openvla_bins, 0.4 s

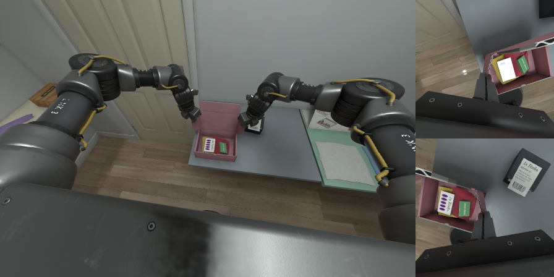R 198 -70 751, -7 36 93, 93 -32 20, 2. L -78 -104 773, 13 39 91, 78 53 -34, 2. Base. Head 8 56. Camera 800, 0 -56 -83

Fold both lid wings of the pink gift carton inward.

106 148 126 161 178 211 0 144 154 122 158 87 39 1 128 128 128 128 128
